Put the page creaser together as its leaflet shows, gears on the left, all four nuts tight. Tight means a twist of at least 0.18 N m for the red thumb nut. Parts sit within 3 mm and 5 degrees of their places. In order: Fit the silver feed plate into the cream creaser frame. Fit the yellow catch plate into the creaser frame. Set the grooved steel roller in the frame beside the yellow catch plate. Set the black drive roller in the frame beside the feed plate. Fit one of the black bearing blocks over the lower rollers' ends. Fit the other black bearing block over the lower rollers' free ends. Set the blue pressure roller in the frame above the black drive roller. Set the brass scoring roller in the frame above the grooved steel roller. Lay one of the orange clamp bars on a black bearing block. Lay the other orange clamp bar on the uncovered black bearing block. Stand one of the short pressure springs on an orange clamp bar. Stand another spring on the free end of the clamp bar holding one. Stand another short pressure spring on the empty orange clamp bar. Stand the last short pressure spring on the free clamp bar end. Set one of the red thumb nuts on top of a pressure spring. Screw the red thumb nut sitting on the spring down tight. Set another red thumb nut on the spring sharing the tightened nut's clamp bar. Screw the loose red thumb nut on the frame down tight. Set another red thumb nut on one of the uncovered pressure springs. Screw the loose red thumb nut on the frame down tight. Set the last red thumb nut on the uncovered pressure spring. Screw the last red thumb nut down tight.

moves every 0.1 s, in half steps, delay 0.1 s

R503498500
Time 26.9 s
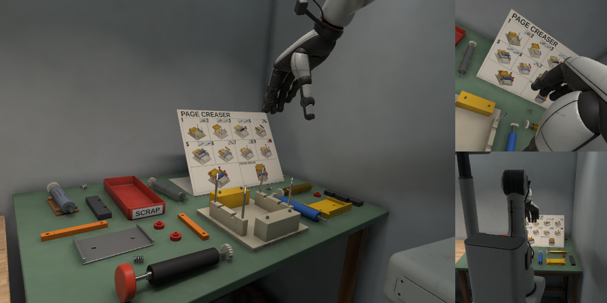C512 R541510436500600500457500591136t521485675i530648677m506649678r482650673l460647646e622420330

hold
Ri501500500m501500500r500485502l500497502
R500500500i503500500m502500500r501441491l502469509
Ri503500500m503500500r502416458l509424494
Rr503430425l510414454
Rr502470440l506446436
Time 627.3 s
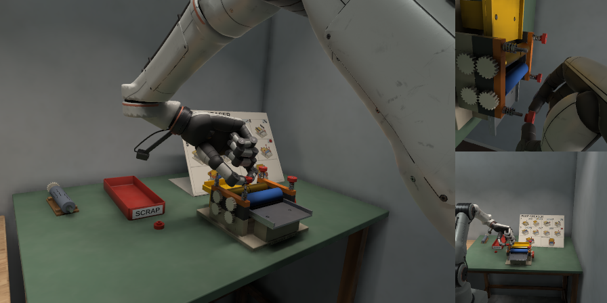C512 R519550405571556457553498585009t524544654i525584657m509565589r485561579l469560573e516468328

R502502501503500500500
R503502500
R503502500
R503502500
R501502498
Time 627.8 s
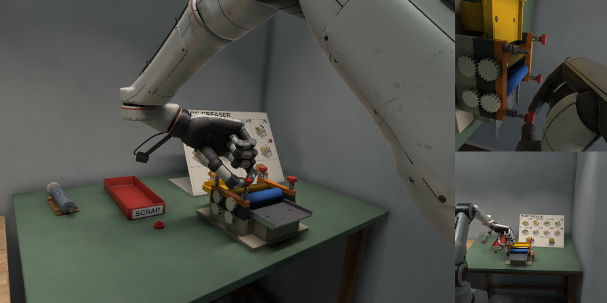C512 R519551405571557458553496585009t524544654i525584657m509565589r485561579l469560573e516468328

R501502498
R501502498
R501504498
R501504498
R503506500
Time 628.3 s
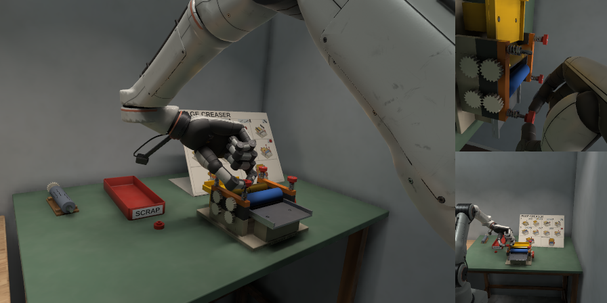C512 R519553405571557458553496585009t524544654i525584657m509565589r485561579l469560573e516469329

R504508498
R502510497
R501508498
R501506498
R501498498
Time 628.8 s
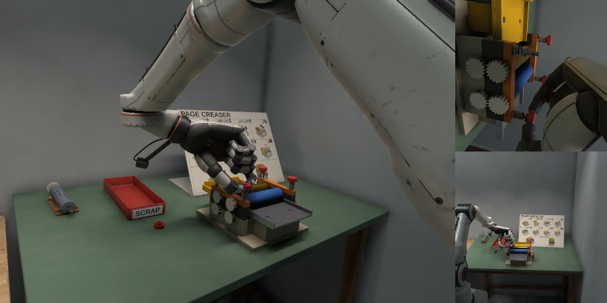C512 R519555405571557458553496585009t524544654i525584657m509565589r485561579l469560573e515469329

hold
R504498498
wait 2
Rt500504499i501496498
Rt499500500i500499500
Rt500499500i500501500
Rt500498500i500501500
Rt500498500i500502500
Rt500497500i500503500
R501498498t499492500i498511499m500498506r500498505l501498503
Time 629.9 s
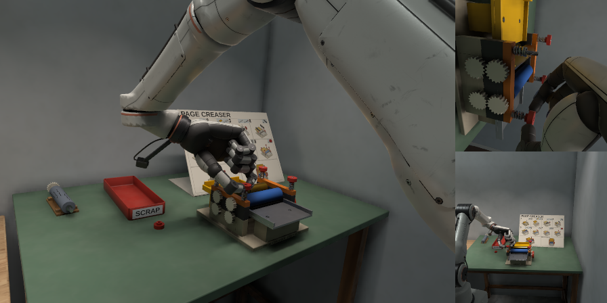C512 R519554405571557458553497585012t524542654i525586657m509565589r485561579l469560573e515469329

Rt500494500i499510499m500497510l500498504
Rt500498500i499506499m500497511r501496506l501497507
Rm499500509r500498507l501499505
Rm499501506r500499506l500500504
Rm500501504r500501505l500500502
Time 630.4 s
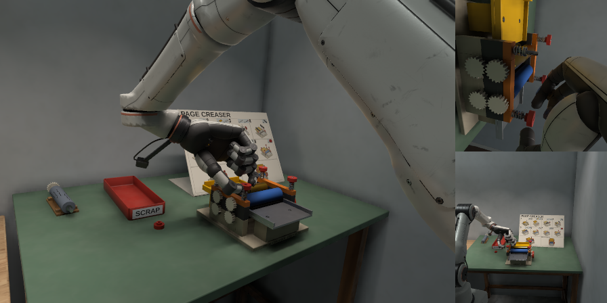C512 R519554405571557458553497585021t524536654i524596656m509561601r486557587l469556579e515469329

Rr500500503l500500502
Rr500500503l501500502
Rl501500502
R500496500
R496488502l501499501
R492478504
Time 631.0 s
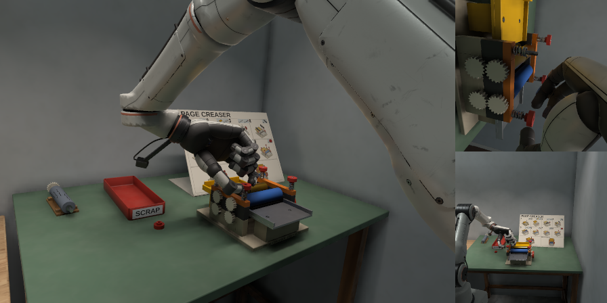C512 R518554405571557458553497585021t524537654i524596656m509562605r486557594l469556583e515469329

R491472505l500499501
R488464506502498504500
R483452509504494508500
R486454505509488515500
R498476496511482521500l501500500
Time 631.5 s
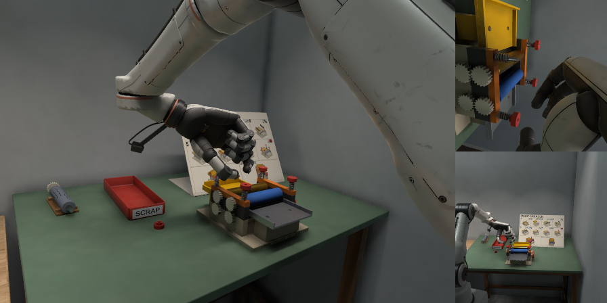C512 R515546408570559460551497586021t524537654i524596656m509562605r486557594l469555584e516467327

R507492491512480527500t499495501i499506501
R509496489512480530500t495490511i497511511
R508496486512480530500t497487518i498515521
R509498485511480529500t499486518i499511517
R511498486509480530500t503491511
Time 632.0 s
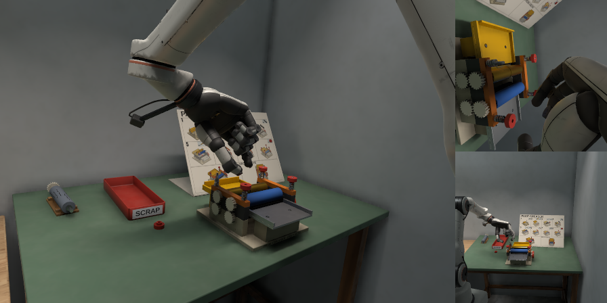C512 R514544407560578479535498593037t520527665i521609669m509562605r486557594l470555584e528453312

R511498489508480532500t501495504i500504502
R511498489505480532500t501499501
R513498487505478532500t501498501
R513498487505480532500t499498500
R511498489503480532500
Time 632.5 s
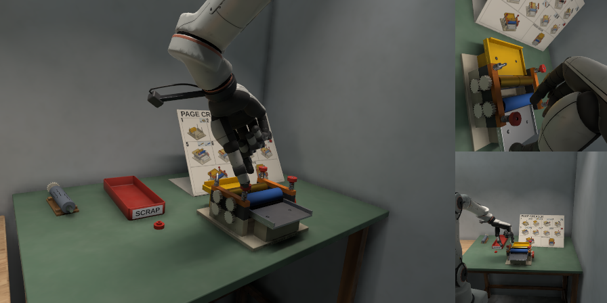C512 R515545404538592494517499599051t523517676i521617678m509562605r486557594l470555584e544445295

R512500491501480531500
R512500491500480533500
R511502493500480533500
R511508496499480530500
R508520499500486523500
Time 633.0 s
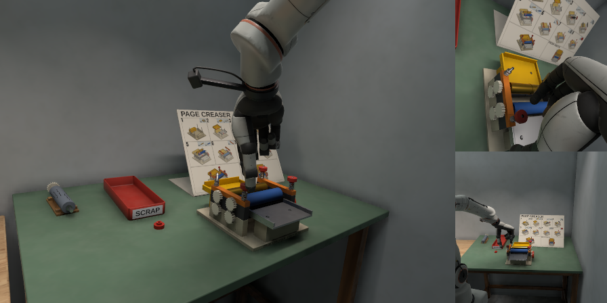C512 R516546402511599500497501600052t521516676i521617678m509562605r486557594l470555584e554443281

R506532502
R503530500499500504500
R501514498
hold
hold
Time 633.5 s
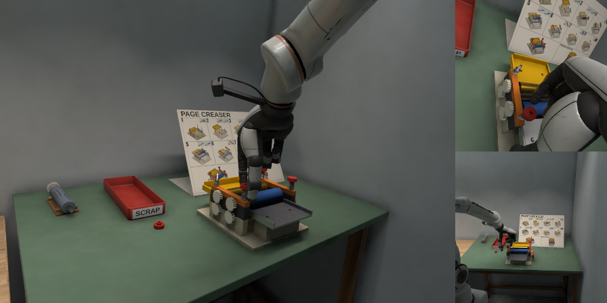C512 R516552402500600500491500600052t521516676i521617678m509562605r486557594l470555584e554443281

R516500477
R530502455
R528500454
R518500461500498500500
R502500461
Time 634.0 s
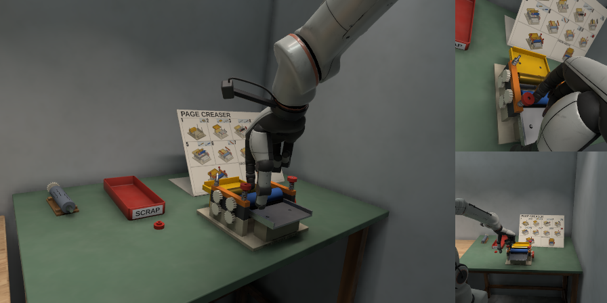C512 R521552395500600500491500600055t521516676i521622678m509562605r486557594l470555584e557443273

R488500460i502493500
R471500472498500499500
R457500490i502496500
R462502513i500501500
R475502529
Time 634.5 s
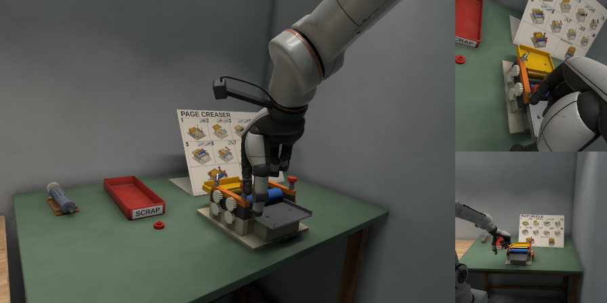C512 R516552388500600501491499600051t521516676i522615678m509562605r486557594l470555584e560444268

R489500537i499503500
R505500536i499507500
R519500530i498509500
R533498523i497511500
R543498510i496511500
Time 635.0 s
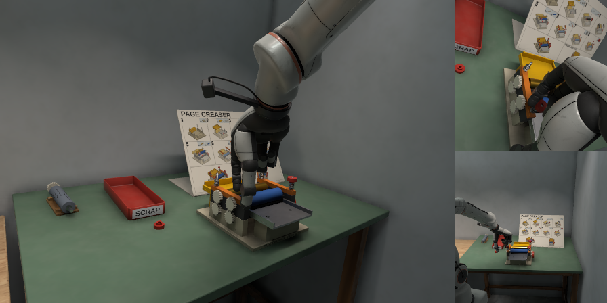C512 R513552395500600500489500599049t521516676i525611678m509562605r486557594l470555584e556443276

R543500493i496502500
R530500478i498498500
R517498468i499496500
R504498462i500494500
R491500463i501492500
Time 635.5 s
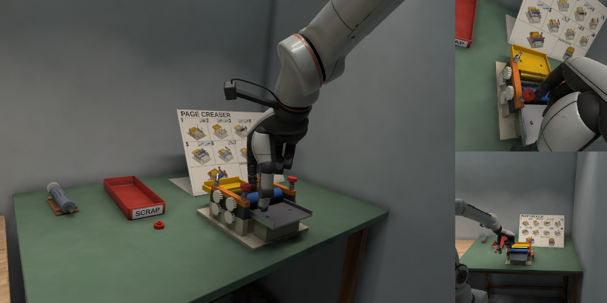C512 R521552394500600500490500600056t521516676i519625678m509562605r486557594l470555584e557444271

R474500472i502491500
R459500488i503494500
R460500512
R474500530i501501500
R491500538
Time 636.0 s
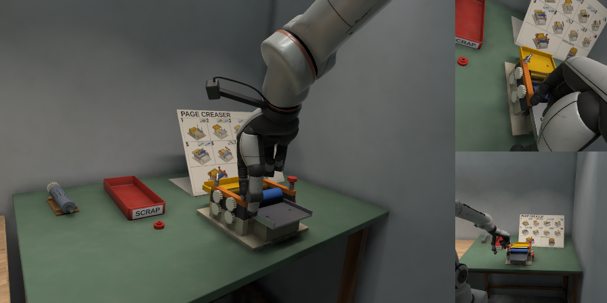C512 R514552389501600500491500600051t521516676i521613678m509562605r486557594l470555584e559444270

R505500536i500507501
R519500530i498510501
R533500523i497512501
R542500508i496512500
R542500492i496502499
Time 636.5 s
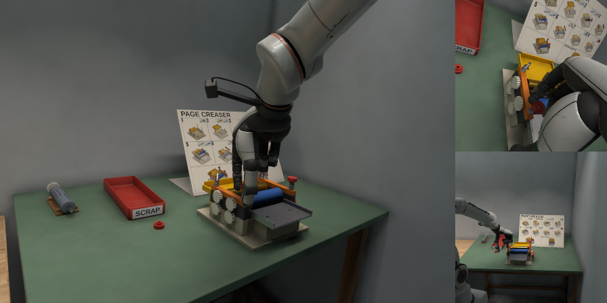C512 R515552397500600500489500599054t521516676i523620679m509562605r486557594l470555584e556443277

R532498479i498498499
R519498469i499495500
R504500462i500494500
R489500461i501492500
R472500473i502494500
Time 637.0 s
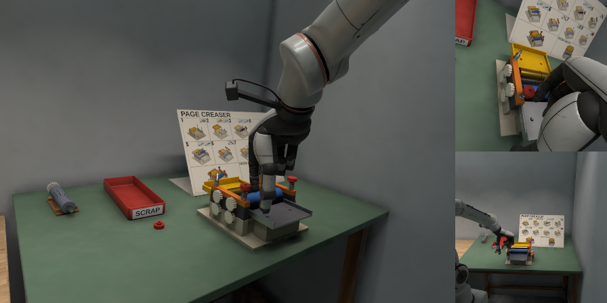C512 R522552392500600500491500600056t521516676i519624678m509562605r486557594l470555584e558444269

R459500491i503495500
R462502513i502498501
R474500530i502501501
R490500535
R503500535i500507500
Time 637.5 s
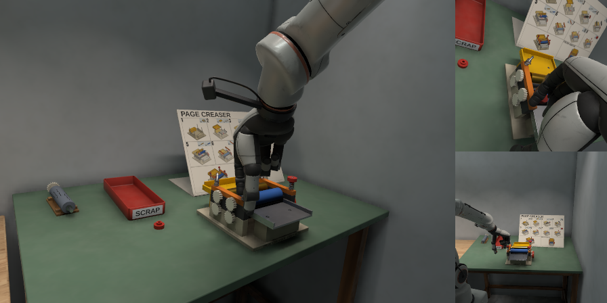C512 R514552390501600500491500600049t521516676i522611678m509562605r486557594l470555584e558444272

R518500532i498509500
R532498525i497511500
R541498509i496512500
R543500493i496503499
R533500477i497498499
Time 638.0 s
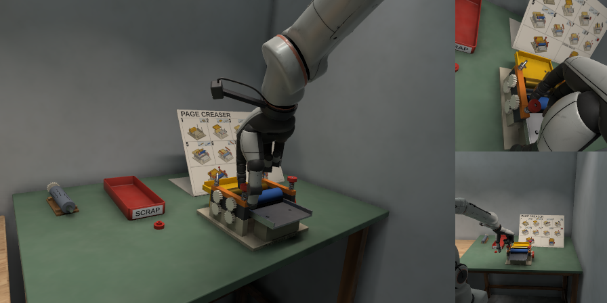C512 R517552397500600500489500599055t521516676i522623678m509562605r486557594l470555584e556443276

R520500468i498495499
R504498462i500494500
R489498461i501493500
R472500473i502493501
R459500491i502495501
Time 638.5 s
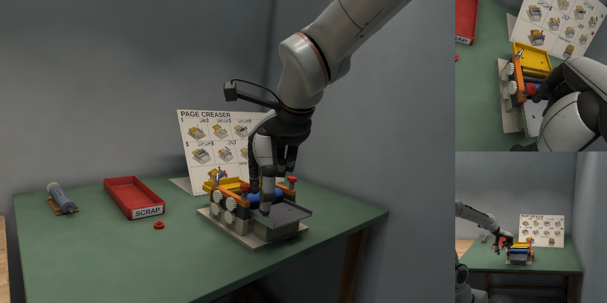C512 R521552389500600500491500600054t521516676i519620677m509562605r486557594l470555584e559444268

R462502513i502498501
R474500530
R489500537i501502500
R503500538i500507500
R519500530i499510500
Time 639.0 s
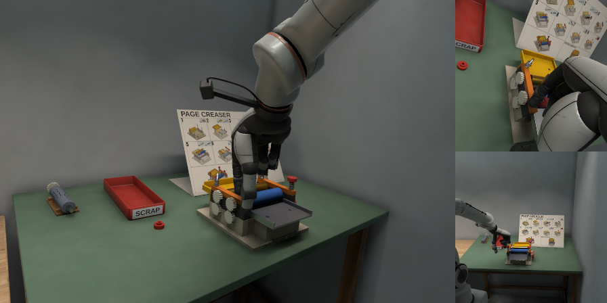C512 R513553392501600500490500600048t521516676i523609678m509562605r486557594l470555584e557443274

R532498520i498512500
R542500508i497513500
R545500494
R532500479i496498499
R519498469i497495500
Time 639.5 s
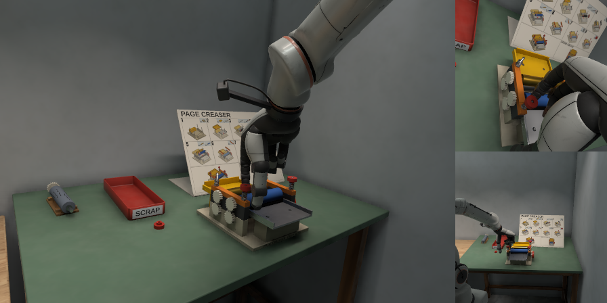C512 R519553396500600500490500599056t521516676i523625678m509562605r486557594l470555584e556443275

R507500462i498492500
R491500460i500491500
R472500471i502491500
R460500489i503493500
R462500513i503497501
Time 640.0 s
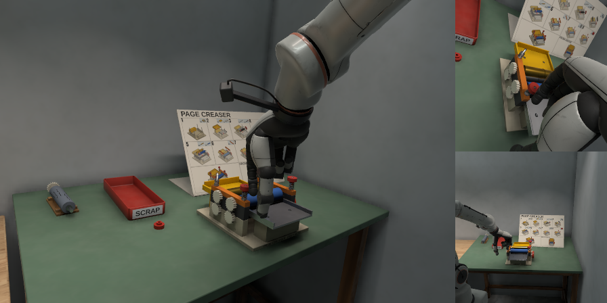C512 R519553388500600501491499600052t521516676i519616677m509562605r486557594l470555584e559444267

R472500529i501501501
R490500535i501503501
R505500536i500507500
R519500540i499510500
R529498541i497512500
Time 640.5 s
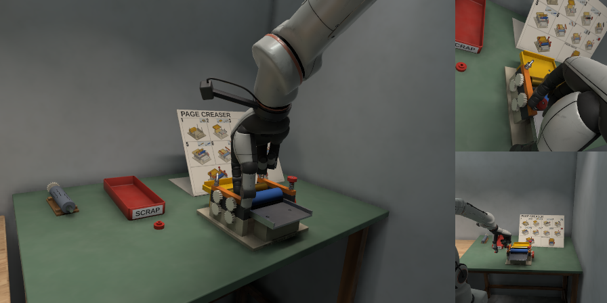C512 R513553393501600500490500600048t521516676i523609678m509562605r486557594l470555584e556443276

R527496534i496512500
R510494523i498503499
R500494513i500498500
Ri500496500
hold
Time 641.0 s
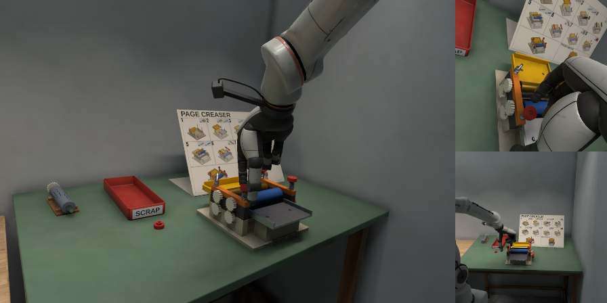C512 R516552402500600499490501600054t521516676i521621678m509562605r486557594l470555584e554443281

hold
R527502485
R547502468
R543500455
R524500450
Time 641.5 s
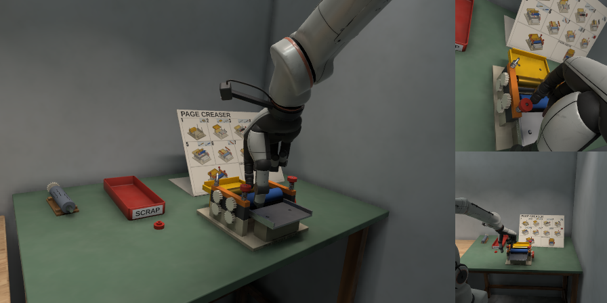C512 R521553399500600500491500600053t521516676i521618678m509562605r486557594l470555584e556443277

R497500452
R474500459
R458500475
R455500493
R462500513
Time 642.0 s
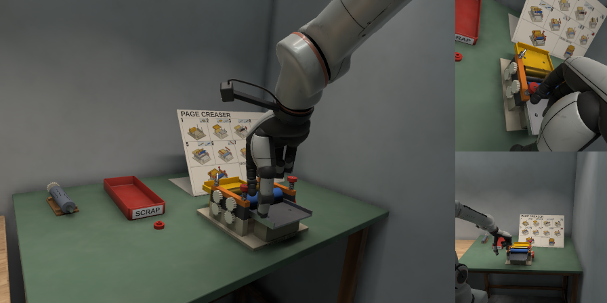C512 R520553388500600501491499600053t521516676i521618678m509562605r486557594l470555584e560444267

R472500529i501501500
R488500539i500504500
R502500540i500509500
R521500532i499509500
R533500523i498511500
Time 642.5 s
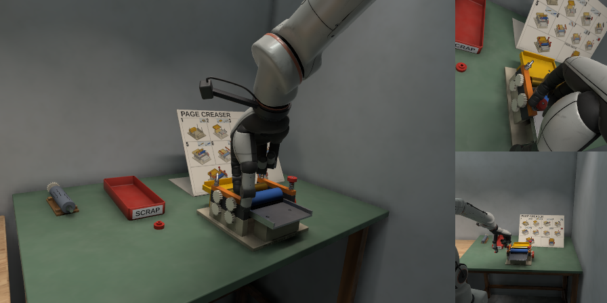C512 R513553394501600500490500600049t521516676i523611678m509562605r486557594l470555584e556443276

R542500508i497509500
R541500494i496501500
R530500478i497497500
R517500468i498494500
R504498462i500494500
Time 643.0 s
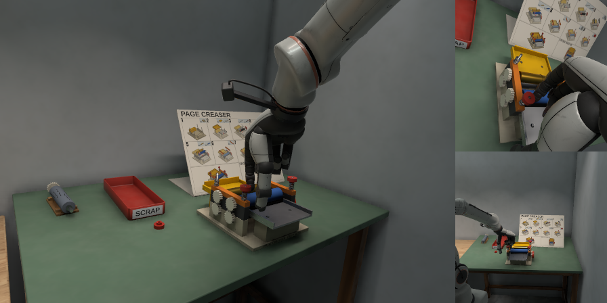C512 R521553395500600500490500600056t521516676i520624678m509562605r486557594l470555584e557443273

R491500463i501492500
R472500473i502492500
R457500490i503494500
R462500513i502499500
R475500529
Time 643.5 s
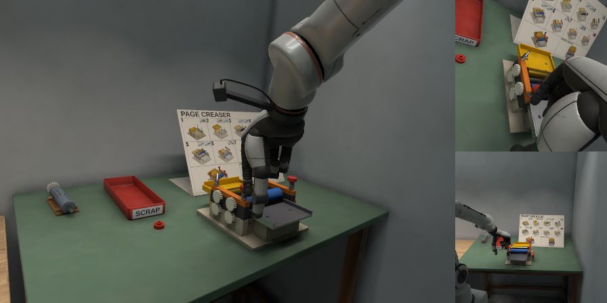C512 R516553388500600501491500600051t521516676i520615678m509562605r486557594l470555584e559444268

R490500535i500503500
R503500538i499507500
R519500540i498510500
R529500541t500503500i498502495
R527504531t501507496i498492484
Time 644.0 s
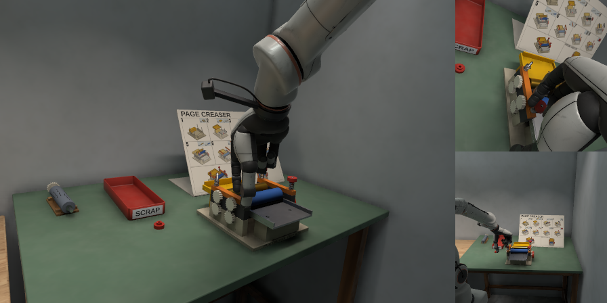C512 R513553396500600500489500599050t521516676i524612678m509562605r486557594l470555584e556443277

R511506521t501511488i499500501
R503508515t502512479
R502508514t500505488
R502506514t500503491
R501506511t500505496
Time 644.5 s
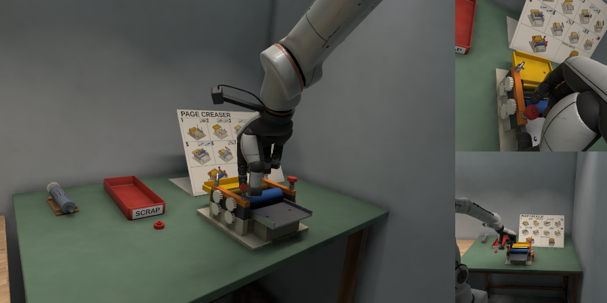C512 R516555403500600500490501600037t523531658i521617677m509562605r486557594l470555584e554443283

R501504508t501504496
R501504508
R501504506
R502502504
R500500503
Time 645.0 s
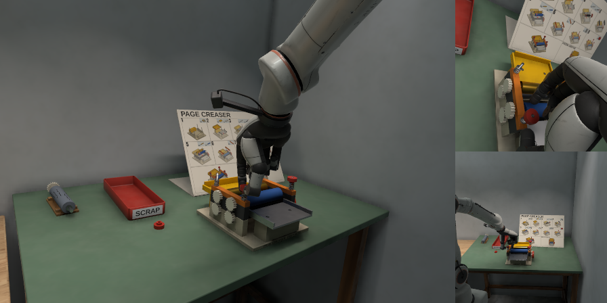C512 R516557405500600500491500600033t523535654i521617678m509562605r486557594l470555584e553443286

Rt499497504i500496500
Rt499505502i501484499m500500497r500500497l500501498
Rt500500499i500495497m500500501r500500501l500500501
Ri500495487m500500501r500500501l500500501
Ri502495480
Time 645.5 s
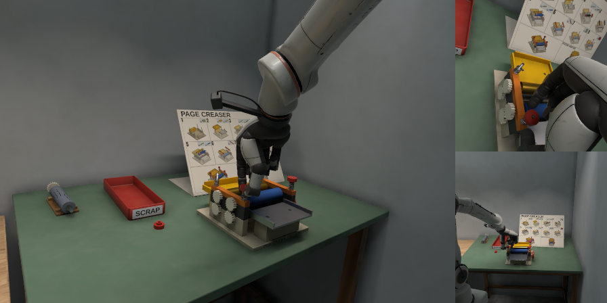C512 R516557406500600500491500600026t523537656i522605676m509562604r486557592l470556583e552443287

Rt500499500i502492484
Ri501493492
Ri500497498
Ri500497499
Rt500502500
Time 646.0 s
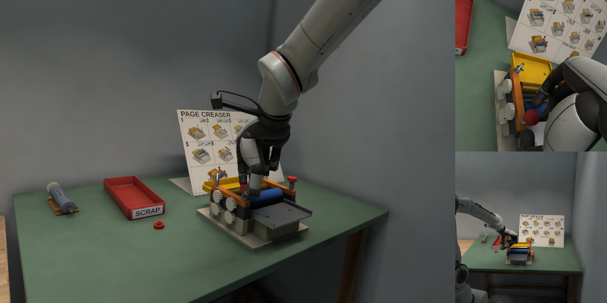C512 R516557406500600500491500600024t523534655i524597656m509562605r486557594l470555585e552443287

Rt501503500i500499500
R501500498500498500500t501501500
R501500498500492500500t501501500i500499500
R501500498500486500500t500507498i501493498m500500497r500500497l501500498
R500500500500484500500t501514496i502487495m500499495r500500496l501501496
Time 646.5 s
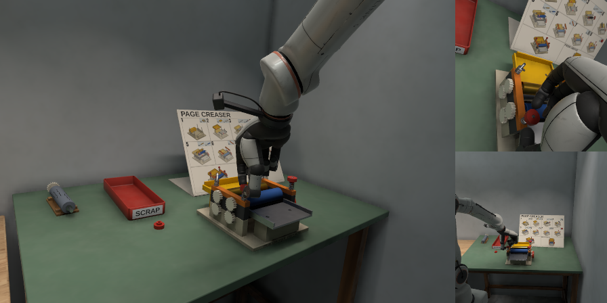C512 R516557406501600500486500599021t524536654i524596656m509562605r486557594l470555585e553443287

R500500500502486501500t500502501i500499501m500500501r500500501l501500500
Rt500499501i500500501m500500502r500500501l500500501
Rt500494502i499505502m500500503r500500502l500500502
Rm500500501l500500501
Rt500503501i500497501
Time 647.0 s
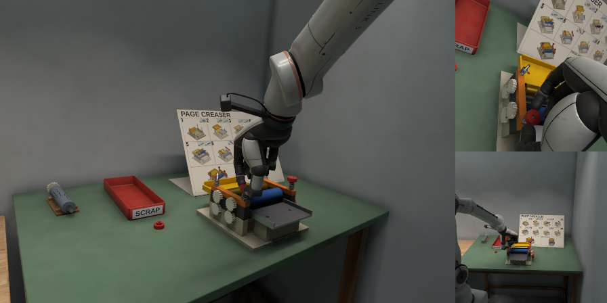C512 R516557406500600501479500598015t524541654i524592656m509562605r486557593l470556584e553443287

Rt500507500
hold
Ri500499500
Rt500498500i500498499
Rt501505497i502491496m500500498r500500498l500500498
Rt502513493i503484492m500499495r500500496l501500496
Rt502517492i504481490r500500496l501501496
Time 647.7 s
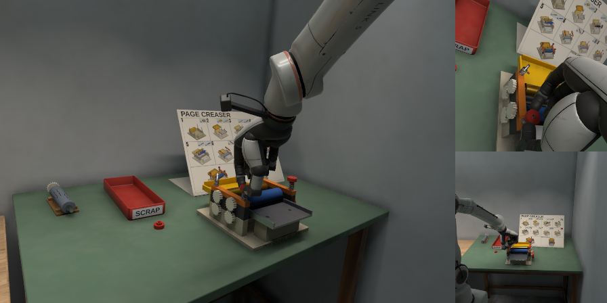C512 R516557406500600501479499598008t524545654i525589656m509562604r486557593l470556584e553443287

Ri503483491m500500495r500500496l501501496
Rt501517493i503482491m500500495r500500496l501501496
Rr500501496
Rt502517493m500500496r500501496l500501497
Rm500500496r500501496l500501497
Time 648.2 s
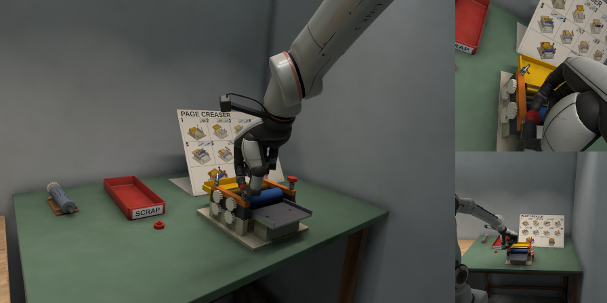C512 R516557406500600500479500598005t524547653i525587655m509561596r486557586l470557577e553443287

R502498497500504500500
R502498497500518500500m500501497r499501497l500501497
R502498497500532500500
R502498497500536500500m500502498r499502498l500501498
R502498497500538500500
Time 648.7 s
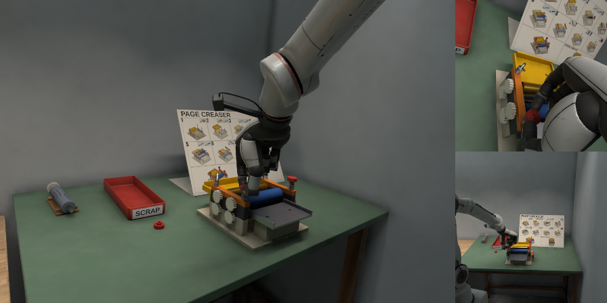C512 R516557406500600500492500600005t524548653i525587655m509562591r486558581l469559573e552443287

R502498497501538498500m500502498r500502499
R501498498501538498500
R502498497501538498500
R502496497500538500500
R502496497498538499500
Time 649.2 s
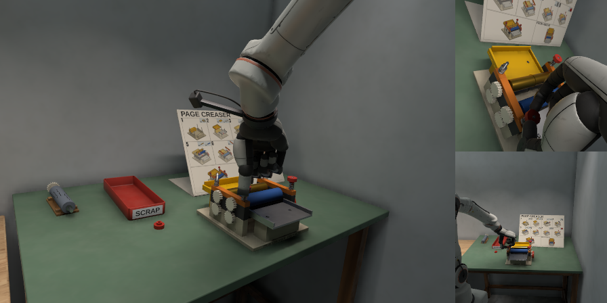C512 R516558406500600501528499596006t524548653i525587655m509564589r486560580l469559572e550444289

R502498497498538499500
R501498498500538500500
R501498498500538500500
R501498498500536500500
R502498497500536500500
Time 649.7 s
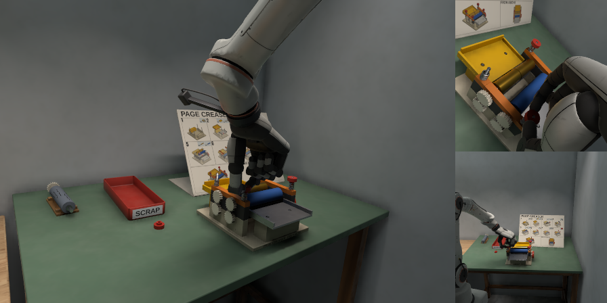C512 R516557406500600500560500580006t524547654i525586655m509564589r486560580l469559572e546445296

R502498497498536499500
R501498498498536499500
R500498497500536500500
R501498496500538500500
R502498497498538499500
